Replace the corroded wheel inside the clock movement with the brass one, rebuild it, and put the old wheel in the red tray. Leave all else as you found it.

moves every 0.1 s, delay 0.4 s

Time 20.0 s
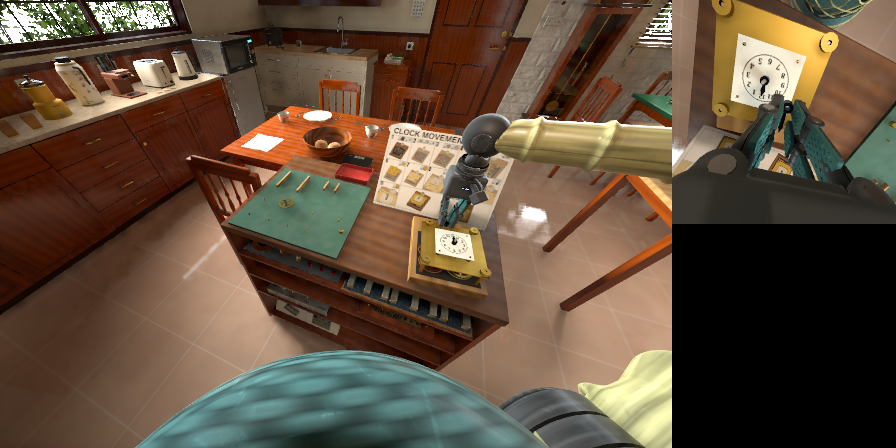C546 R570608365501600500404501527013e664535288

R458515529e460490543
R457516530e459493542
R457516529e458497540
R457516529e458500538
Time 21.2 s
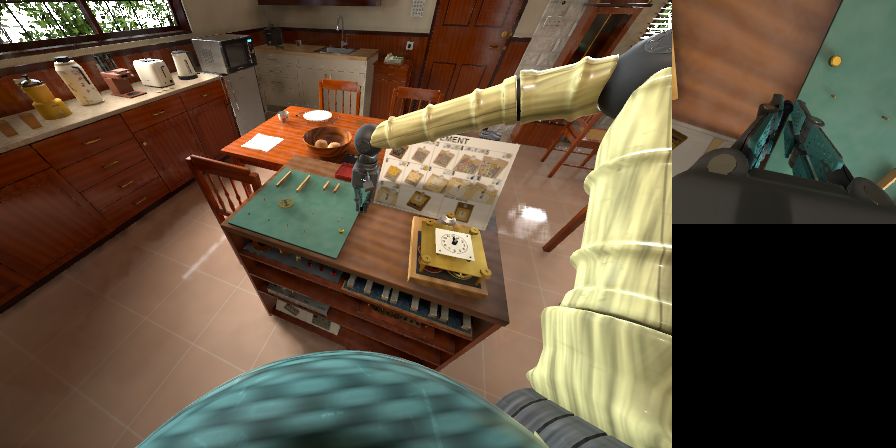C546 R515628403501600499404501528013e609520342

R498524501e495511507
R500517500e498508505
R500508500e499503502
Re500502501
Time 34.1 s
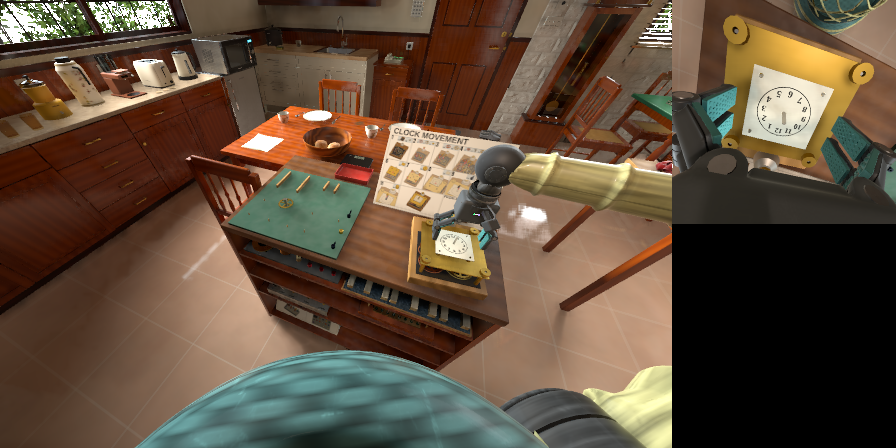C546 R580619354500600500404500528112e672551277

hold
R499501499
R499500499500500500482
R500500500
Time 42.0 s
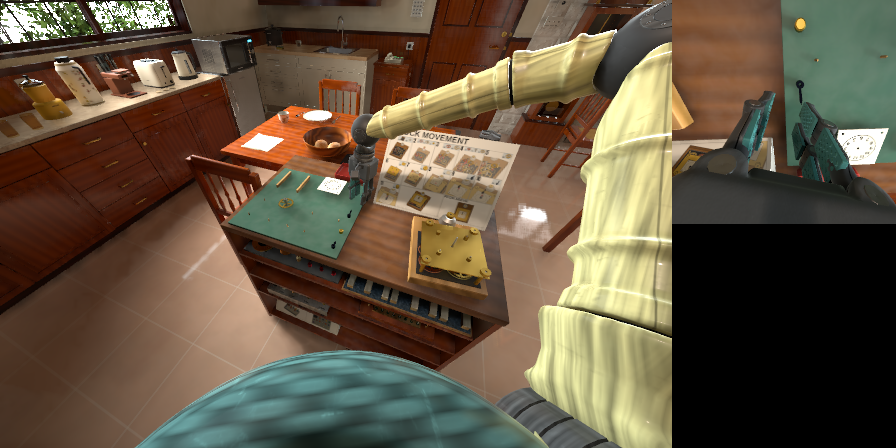C546 R516622406500600501425499567036e601513342

R527490456499509500500e532492465
R527490455499509500500e532494464
R527490455499509499500e532496462
R526490455499509499500e532499461
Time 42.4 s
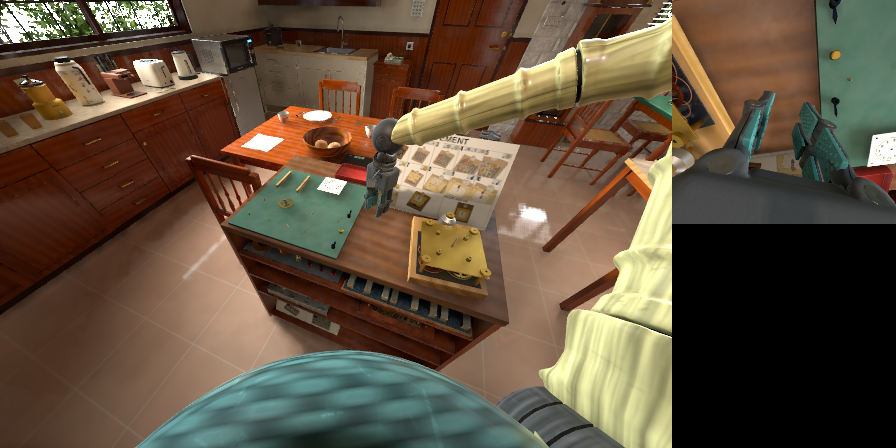C546 R528618387500600501435499576036e616506329

R526490456499509499500e533503460
R526490457499509499500e534506459
R525491460499508500500
R521492465499507500500
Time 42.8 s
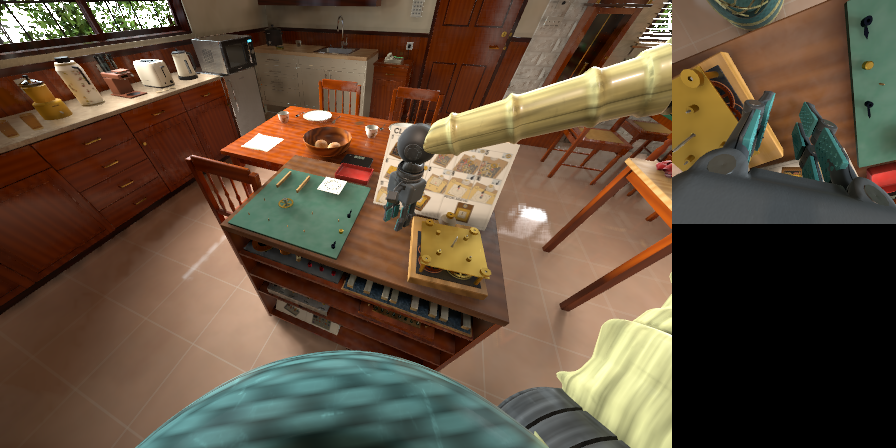C546 R540614367500600501446499584036e631503312

R517498472499506499500e521511473
R512505479499505499500e518518485
R507513487499504499500e516526497
R504519494499503499500e510522506
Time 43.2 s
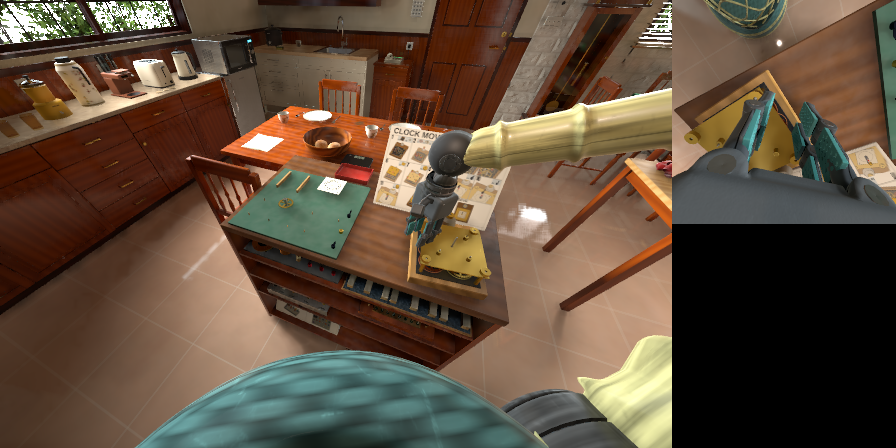C546 R552610350499600501457499590036e646506294

R502516498e503511507
hold
hold
hold
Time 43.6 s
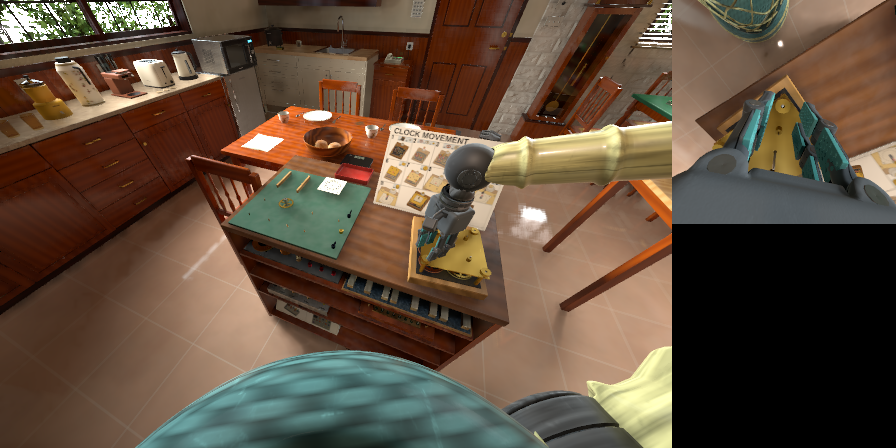C546 R556613342500600501463499593036e655515286

hold
hold
R498510501500500500493
R498519501
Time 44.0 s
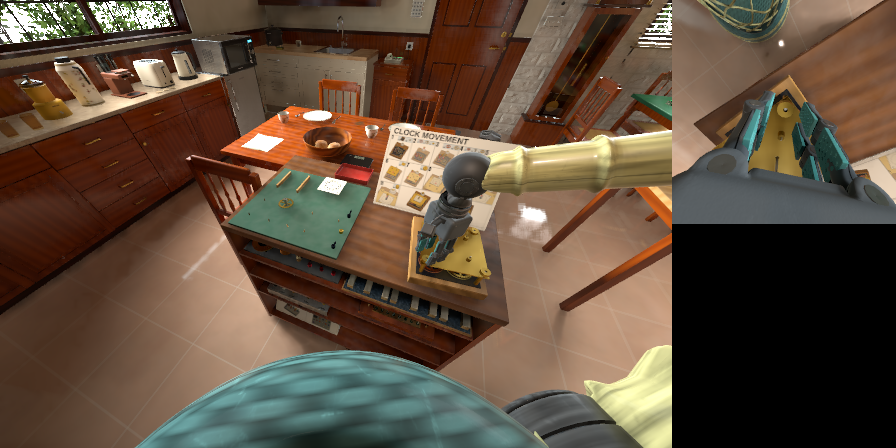C546 R557616341500600500464500593036e656518288

R499518501
R500511500e500505505
R500504499e501505502
hold
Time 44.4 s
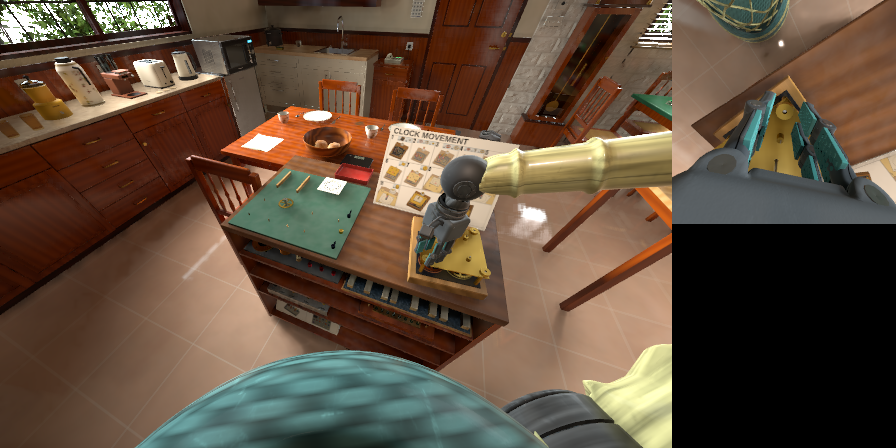C546 R556619342500600500464500593029e656518289

R499500500
R499500500500500500483
hold
hold
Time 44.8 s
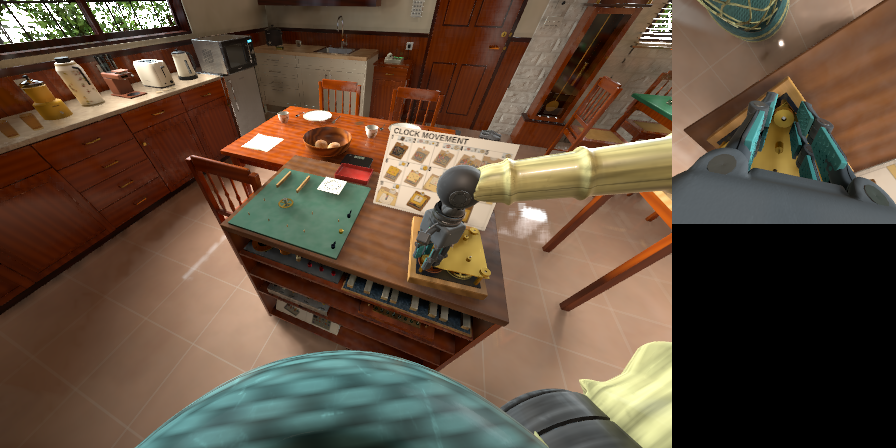C546 R556624342500600500464500593029e655519292

hold
hold
hold
R499500500500479500500
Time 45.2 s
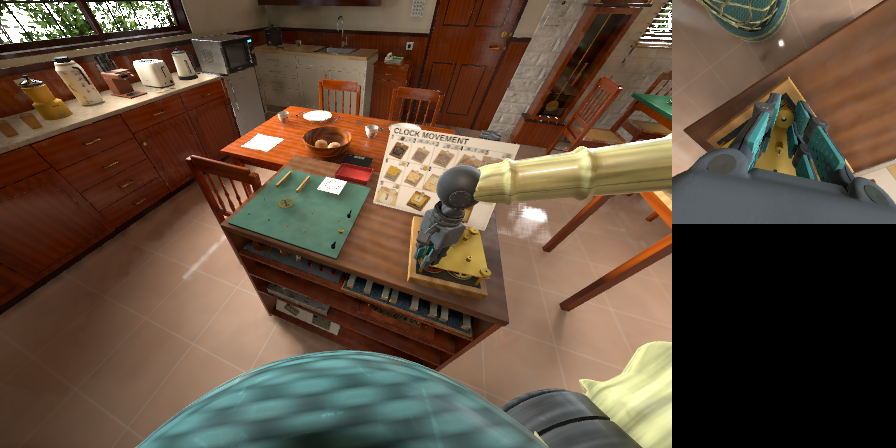C546 R556624342500600500464500593020e655519292

R500500500500457500500e505510500
R499500500500449501500
R499500500500448501500e506512500
R499500500500448500500e506512501
R499500500500448500500
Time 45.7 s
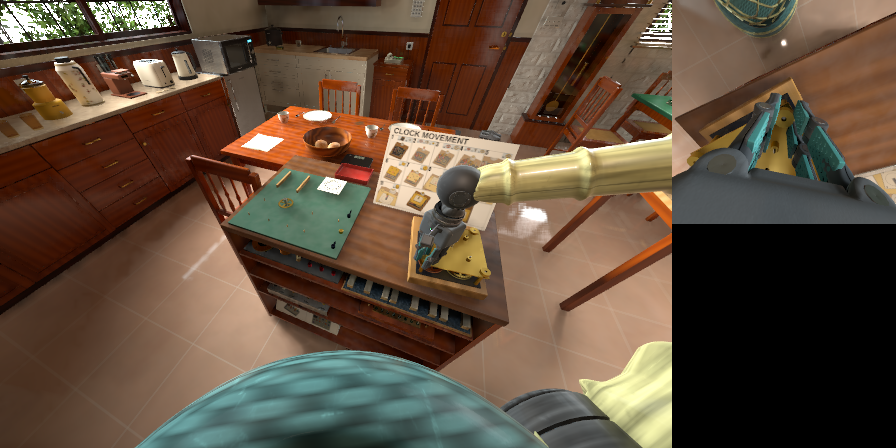C546 R556624342500600500445500583020e655519292

R499500500500449501500e503510501
R499500500500449501500
R499500500500448501500e504511500
R499500500500448501500
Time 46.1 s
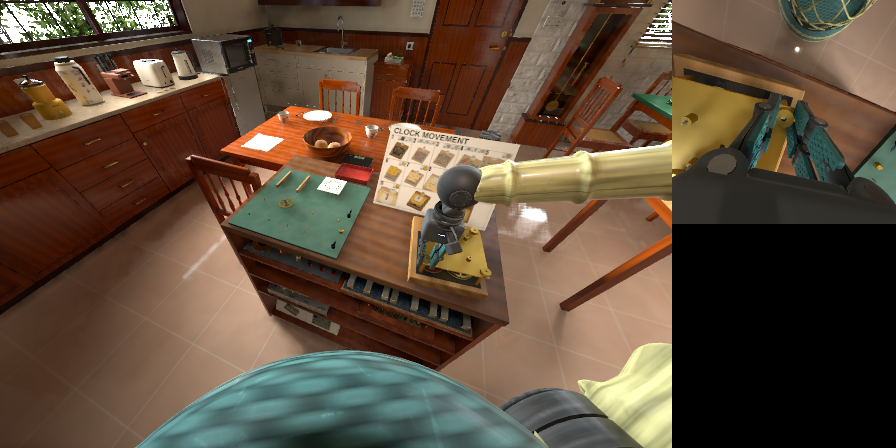C546 R557623342500600500402500520020e657524292

R499500500500448501500e504510500
R499500500500448501500
R499499500500449501500e504509499
R499499500499448501500
